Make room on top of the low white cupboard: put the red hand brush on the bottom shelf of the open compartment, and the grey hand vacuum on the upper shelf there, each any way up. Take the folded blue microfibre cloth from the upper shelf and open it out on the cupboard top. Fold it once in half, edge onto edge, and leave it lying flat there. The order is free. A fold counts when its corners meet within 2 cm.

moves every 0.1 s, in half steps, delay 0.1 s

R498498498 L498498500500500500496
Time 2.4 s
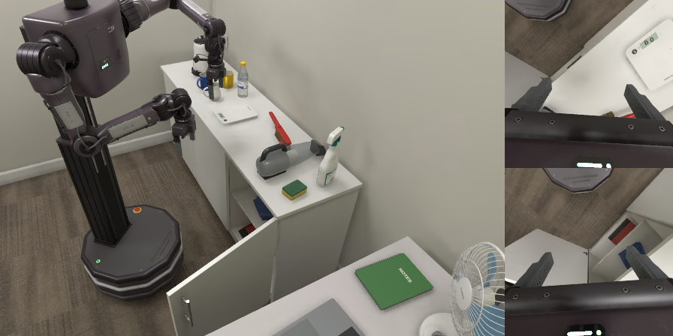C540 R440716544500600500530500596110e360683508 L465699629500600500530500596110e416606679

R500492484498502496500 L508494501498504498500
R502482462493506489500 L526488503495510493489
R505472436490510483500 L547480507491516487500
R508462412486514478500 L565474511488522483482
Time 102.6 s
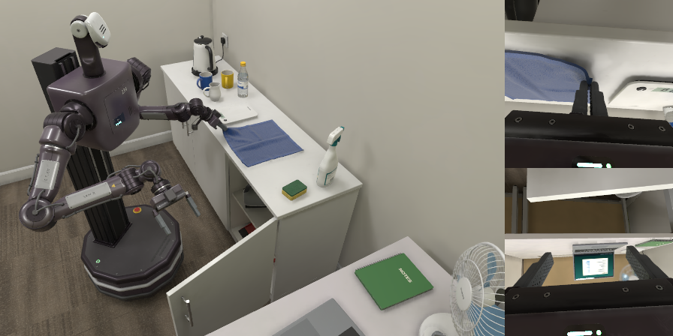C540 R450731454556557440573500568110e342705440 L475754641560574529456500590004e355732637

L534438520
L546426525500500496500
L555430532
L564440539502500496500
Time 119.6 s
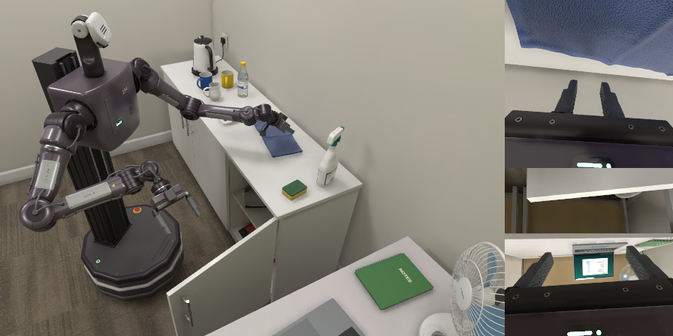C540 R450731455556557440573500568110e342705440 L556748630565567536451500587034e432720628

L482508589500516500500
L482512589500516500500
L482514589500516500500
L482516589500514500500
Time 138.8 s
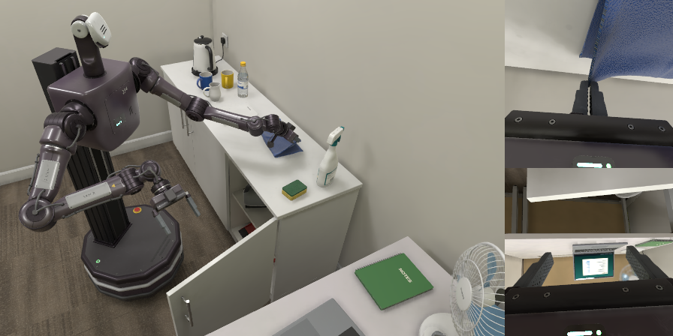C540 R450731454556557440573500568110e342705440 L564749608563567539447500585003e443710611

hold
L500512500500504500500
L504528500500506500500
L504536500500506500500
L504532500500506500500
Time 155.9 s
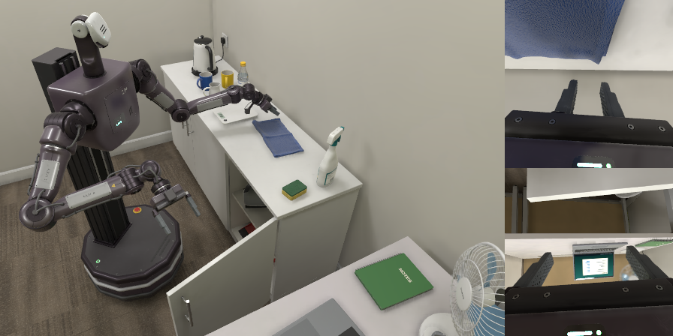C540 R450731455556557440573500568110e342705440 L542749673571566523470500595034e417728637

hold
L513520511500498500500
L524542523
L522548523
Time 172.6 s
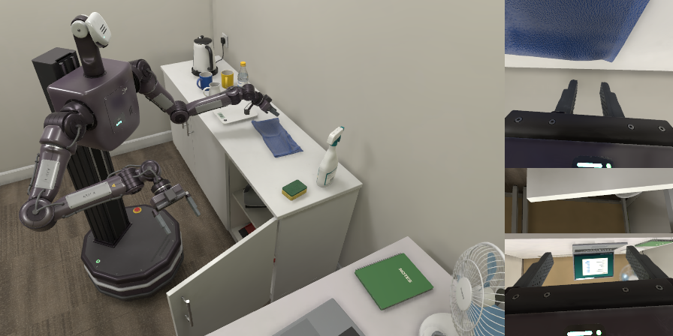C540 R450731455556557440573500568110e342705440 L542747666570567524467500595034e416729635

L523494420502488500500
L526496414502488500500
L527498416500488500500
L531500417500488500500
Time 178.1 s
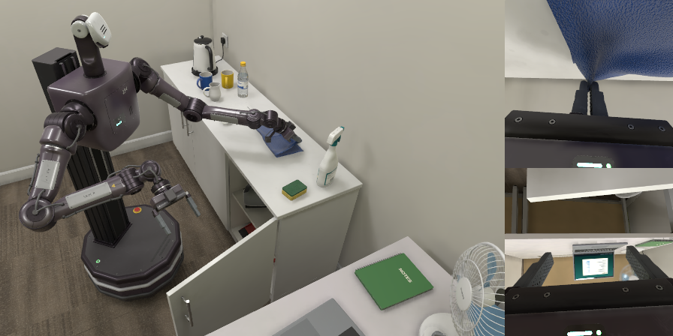C540 R450731454556557440573500568110e342705440 L567753613571567520473501596004e438716619

L487498489
L491498491
hold
hold
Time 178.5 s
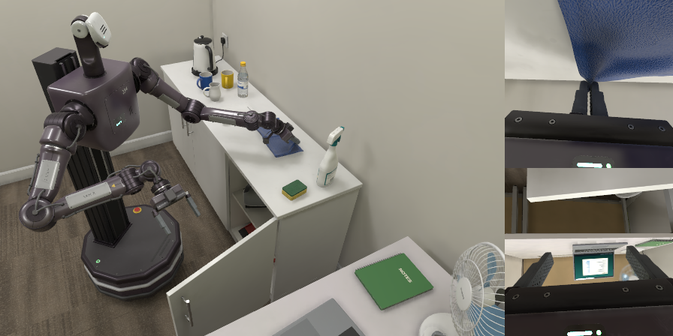C540 R450731454556557440573500568110e342705440 L565753610571567520473501596004e437717619

L498498502
hold
L498500502
L502510504
L503520506
L505524507
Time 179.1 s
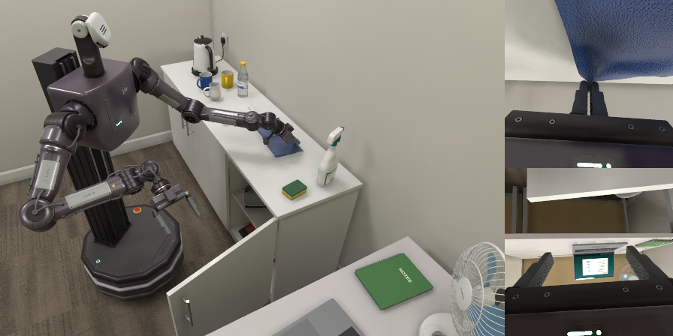C540 R450731454556557440573500568110e342705440 L565755611571567520472501596004e437717618

L503524506500500500530
L502516504
hold
hold
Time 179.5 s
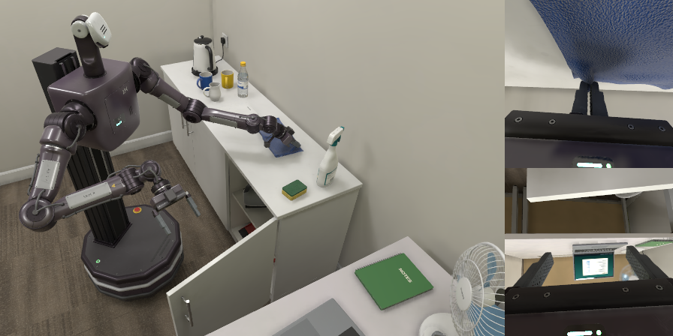C540 R450731454556558440573500568110e342705440 L567760612571567520472501596011e438716617

hold
hold
L496496502
L494482503
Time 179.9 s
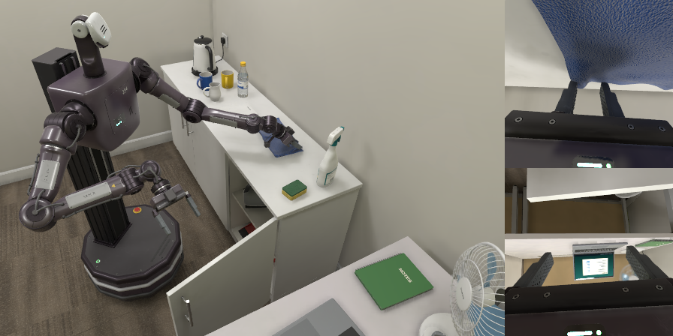C540 R450731454556557440573500568110e342705440 L566760612571567520472501596034e438716617

L492464503
L485456508
L476456515e485510527
L470458521
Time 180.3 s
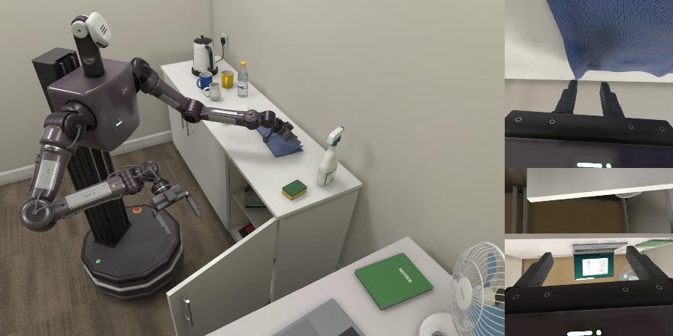C540 R450731454556558440573500568110e342705440 L563751614571567520472501596034e435718622

L467462523
L478476516
L491490507
hold
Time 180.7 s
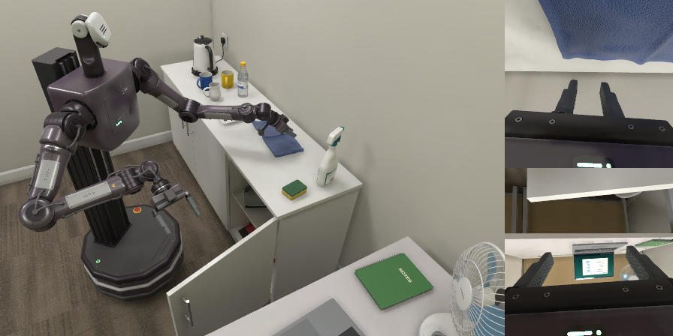C540 R450731454556557440573500568110e342705440 L559746617571567520472501596034e432721625

hold
L479492512500500500504
L455486523500498502510
L434480535
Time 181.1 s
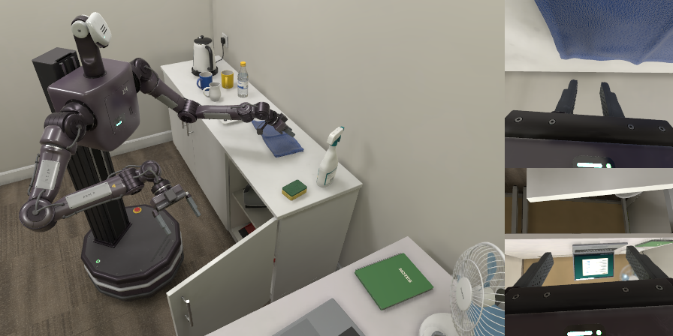C540 R450731454556558440573500568110e342705440 L556745619571568520472501596034e430722626

L421476544500496504516
L414476547500494504500
L414476547500496504515
L414478549500496504500
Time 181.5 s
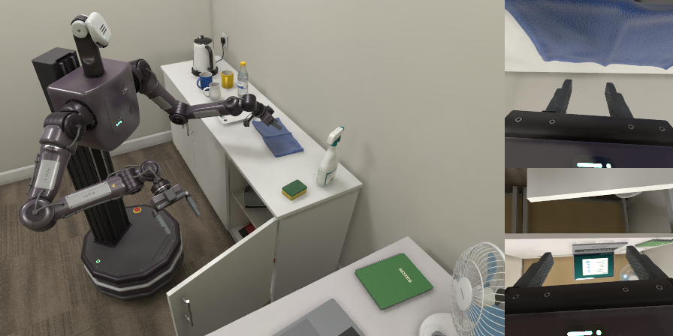C540 R450731454556557440573500568110e342705440 L536739629568570522469500595057e415731633

L414480551500496504505
L418482553500496504500
L419484556500496502506
L419486558500498502500
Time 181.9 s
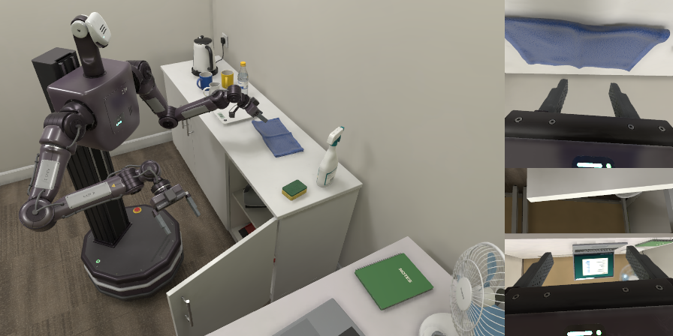C540 R450731454556557440573500568110e342705440 L518735641566571524467500594068e401737632

L421486560498498502505
L425488564
L424490566500500500504
L424492566
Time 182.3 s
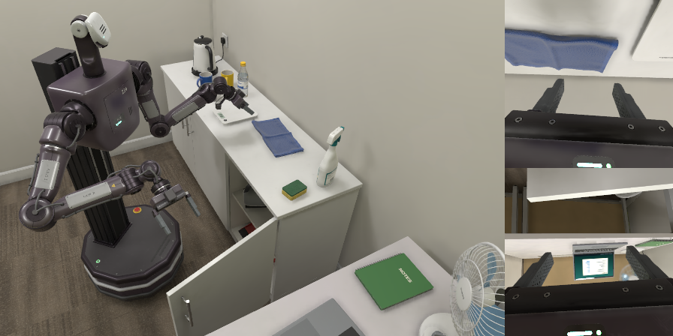C540 R450731454556557440573500568110e342705440 L503733653566571523466500594077e394740621

L429492565500500502503
L440494554
L455496539
L476498521
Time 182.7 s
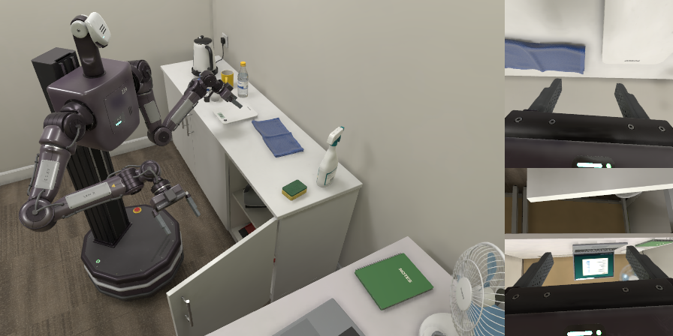C540 R450731454556557440573500568110e342705440 L488731666566572523467500594080e400738597

hold
L498500502
hold
hold
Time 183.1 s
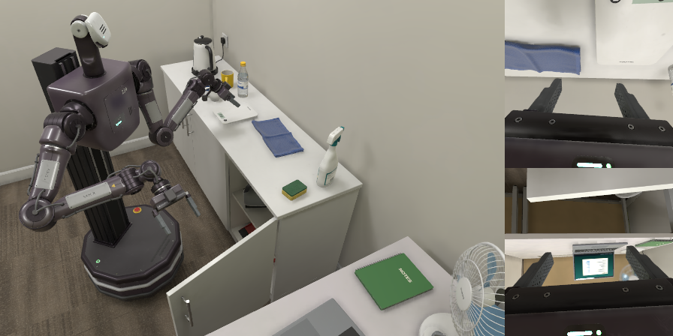C540 R450731454556557440573500568110e342705440 L487731667565572523467500594080e401738597

hold
hold
L500500500
hold
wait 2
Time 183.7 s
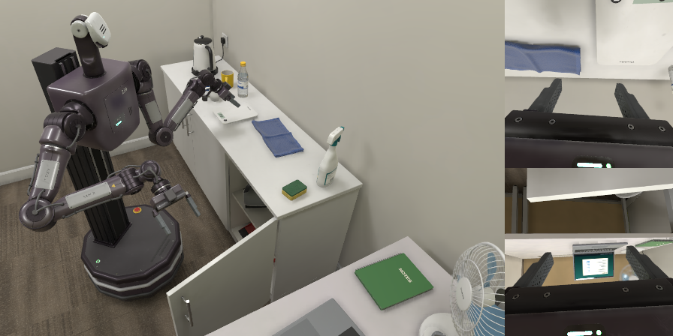C540 R450731454556557440573500568110e342705440 L487731667565572523467500594080e401738597

hold
hold
hold
hold
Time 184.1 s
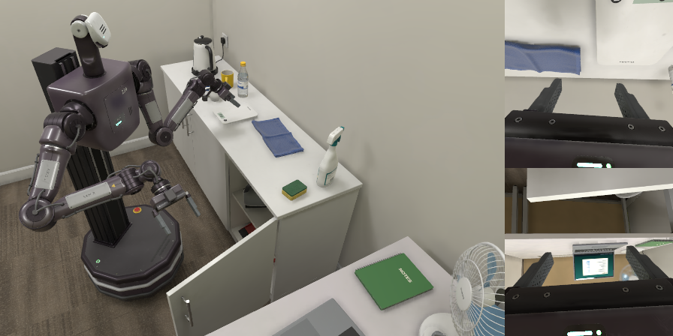C540 R450731454556557440573500568110e342705440 L487731667565572523467500594080e401738597

hold
hold
hold
hold
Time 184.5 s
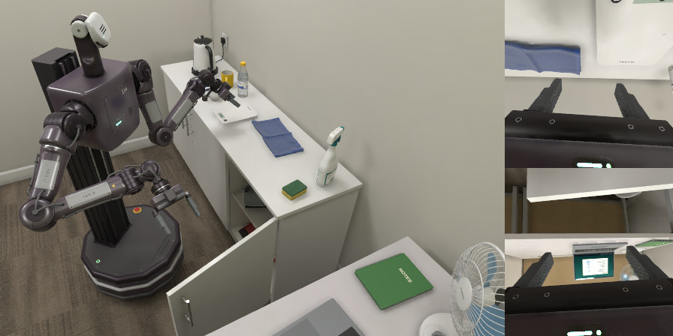C540 R450731454556557440573500568110e342705440 L487731667565572523467500594080e401738597

done
